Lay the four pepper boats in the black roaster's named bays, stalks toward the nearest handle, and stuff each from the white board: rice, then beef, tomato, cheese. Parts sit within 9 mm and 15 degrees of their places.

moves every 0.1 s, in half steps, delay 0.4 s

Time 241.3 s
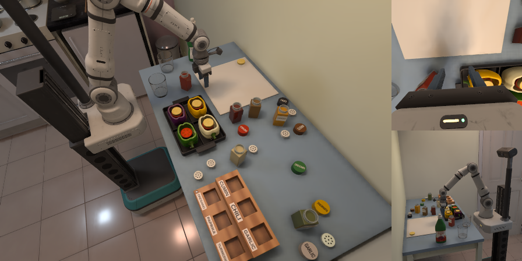C555 R501672444505600502538500408058e428555423

R578510587503500496500
R578510587503500494500
R578510587503500494500
R578510587503500494500
R578510587
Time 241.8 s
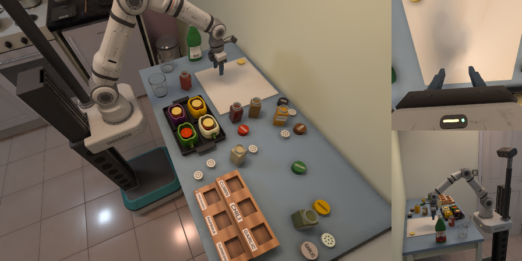C555 R521674467508600503538500407058e443567435

R578512587503502496500
R577514584503502494500
R567518573
R551520556
R529516531
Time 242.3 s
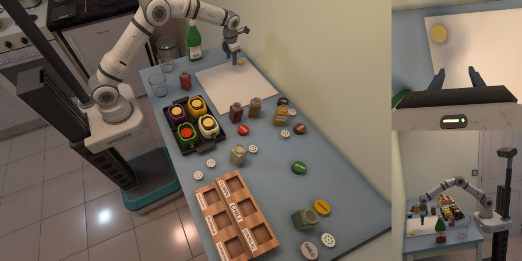C555 R541677489511599505538500407058e457585447

hold
hold
R498496498500500498500
hold
R500500500
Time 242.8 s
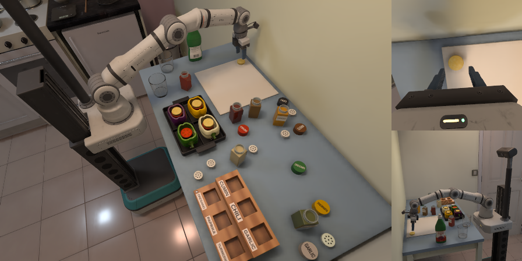C555 R556682506513599505537500407058e467610457

hold
hold
R504532503
R507560505
R509566506
R508542503
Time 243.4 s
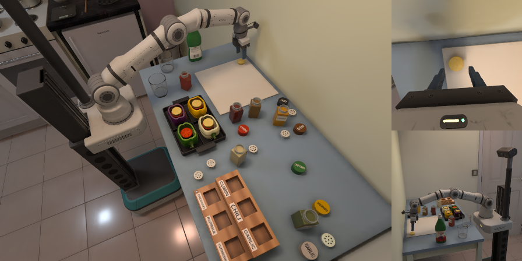C555 R556682506514599506537500407058e467610457

R502520500
R500508500
hold
hold
R498498500500500500488
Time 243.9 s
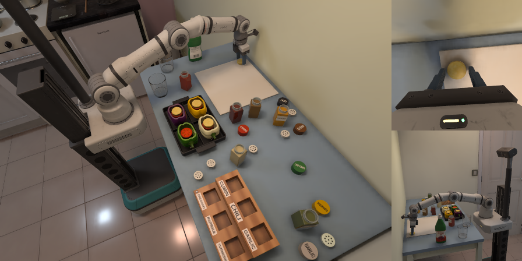C555 R558693507514599505537500407058e469617459

hold
hold
hold
hold
hold
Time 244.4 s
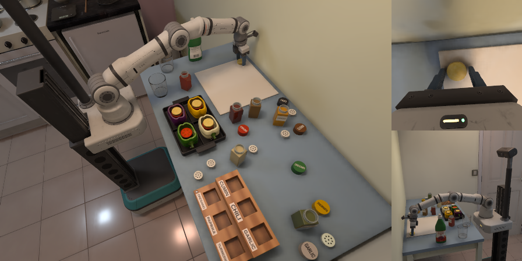C555 R558694507514599506537500407056e470618459

R500474500
R497450493
R483444469
R464460439
R450470416
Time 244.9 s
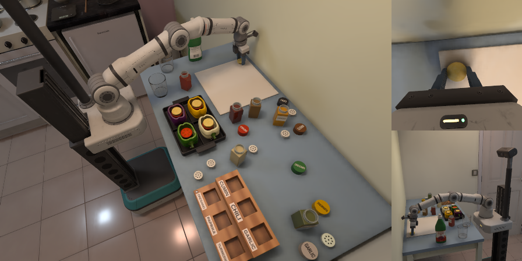C555 R558694507514599505537500407046e470618459

R441476407
R440480404500500500500
R440482402
R440484402
R440484404
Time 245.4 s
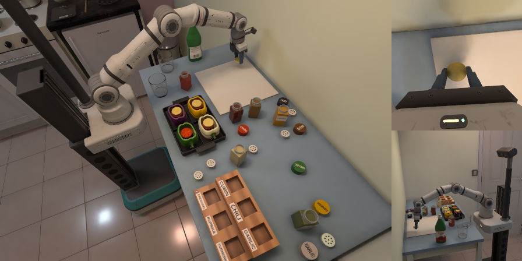C555 R550683494515599506537500407046e464598452

R442484405
R442484403
R442484403
R442484405
R442484405
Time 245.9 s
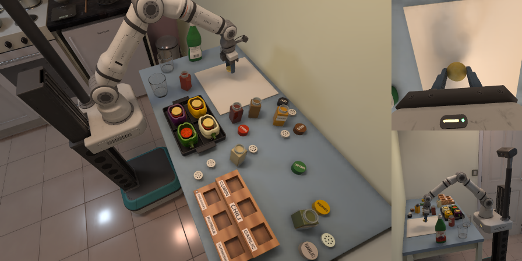C555 R535678469515599506537500407046e452575438

R442486403
R442486403
R442486405
R440488404
R440492402
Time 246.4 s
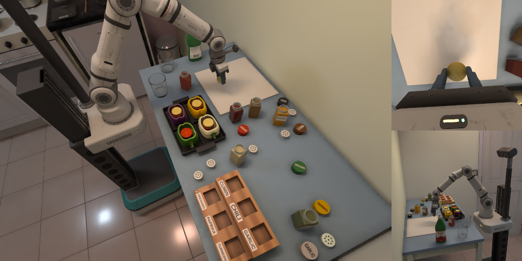C555 R520674444515599506537500407046e439562425

R442498403
R442502403
R442504405
R442502403
R442502403
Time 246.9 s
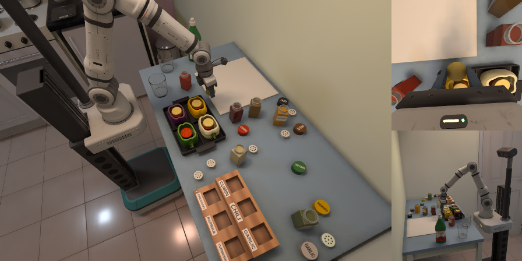C555 R505671419515599506537500407046e426554413

R442504403
R442506403
R443508405
R452510416
R461512434
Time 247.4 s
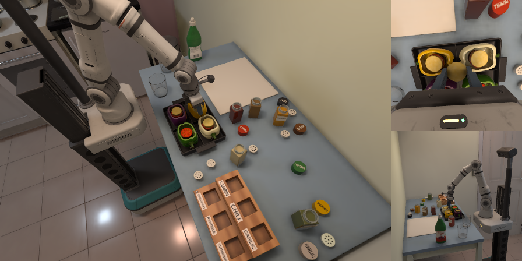C555 R489672393515599506537500407046e415550405

R478508462
hold
hold
hold
hold
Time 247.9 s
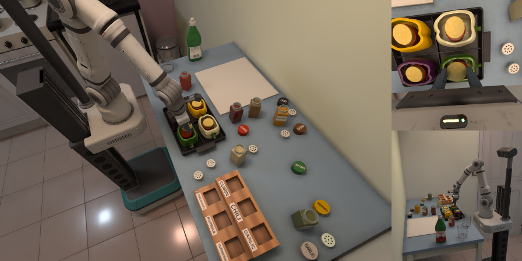C555 R477675372515599506537500407046e410549398

R500500500
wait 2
R500518500
R500532498502498500500
R500534498
R500524498500500500500
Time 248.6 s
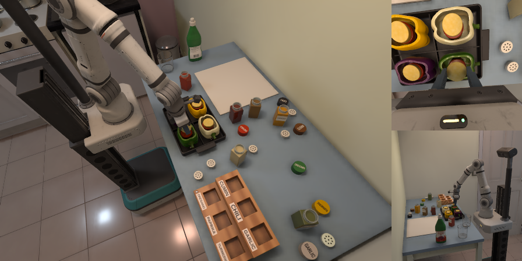C555 R477675372515599505537500407046e410549398

R498512502
R500504502500500500509
hold
hold
hold
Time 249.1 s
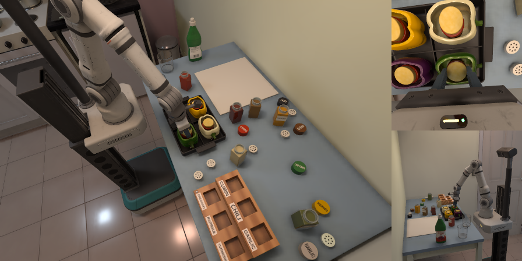C555 R477681372514599506537500407046e415551396

hold
hold
R500474500
R498448502
R494430511498500502500
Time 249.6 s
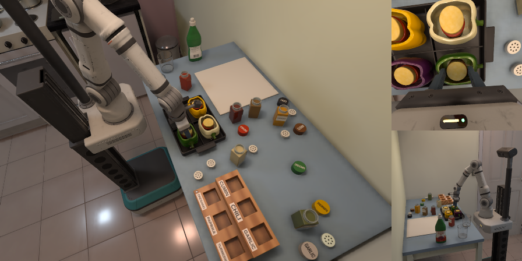C555 R477681372514599506537500407055e415551396

R490426521497500506500
R489420530496500510500
R487418538496500511500
R485416542496500511500
R485418542496500511540
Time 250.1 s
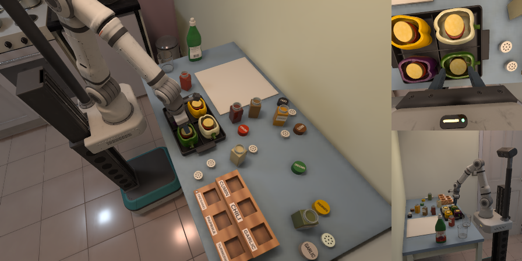C555 R476671373514599505537500407055e409549399

R483432540496500511540
R486450534496500511540
R492472521499500508540
R499490508500500502540
R500500500500500500537
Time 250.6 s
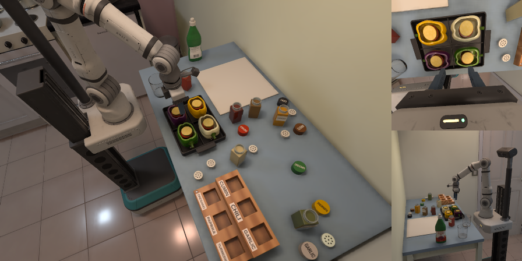C555 R472649383504600501537500407055e394546408

hold
hold
hold
hold
hold
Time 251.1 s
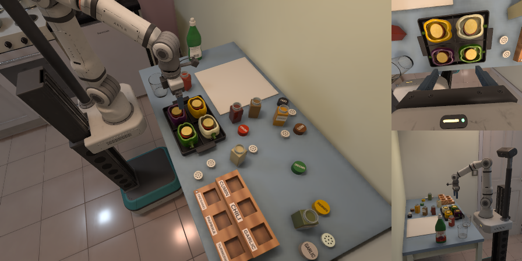C555 R471644387500600500537500407095e389546410

hold
hold
hold
hold
hold
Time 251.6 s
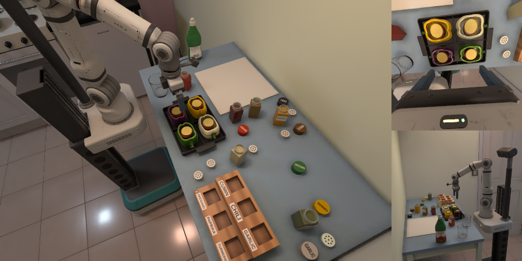C555 R471644387500600500537500407110e389546410

hold
hold
hold
hold
hold
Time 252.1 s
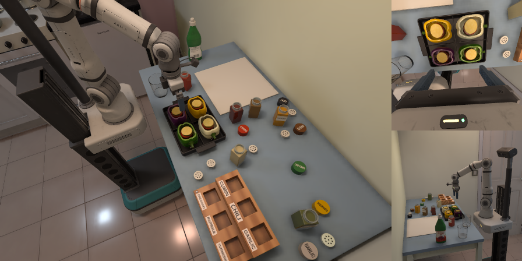C555 R471644387500600500537500407110e390546410

done
